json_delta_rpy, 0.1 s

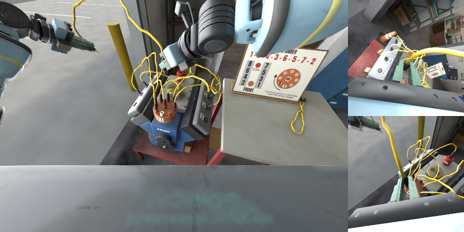R 502 30 1211, 54 54 -64, 71 -71 0, 14. L 682 380 1199, 63 -53 -57, -2 -75 66, 15. Base. Head 0 52. Camera 111 0 1418, 62 0 -79, 0 -100 0

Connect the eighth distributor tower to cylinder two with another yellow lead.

{"right": {"position": {"x": -0.1, "y": -2.1, "z": -17.6}, "rotation": {"roll": 0.0, "pitch": 0.0, "yaw": -0.3}, "grip": 0.00}, "left": {"position": {"x": 0.3, "y": -2.7, "z": -24.6}, "grip": 0.00}}
